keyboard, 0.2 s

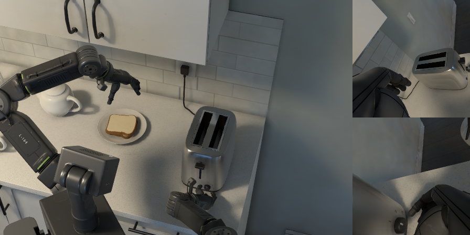R 121 1538 1163, 9 42 90, 86 42 -28, 22, tips 13 15 105, 13 63 105, 5 36 63, -8 34 56, -18 32 50. L -157 1165 1251, 0 100 0, -88 0 -48, 81, tips 13 10 103, 18 -89 104, 3 -90 105, -11 -90 102, -24 -88 86. Camera 2490, 1 71 71, 100 -1 0

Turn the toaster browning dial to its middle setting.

R> d2 w4 x1
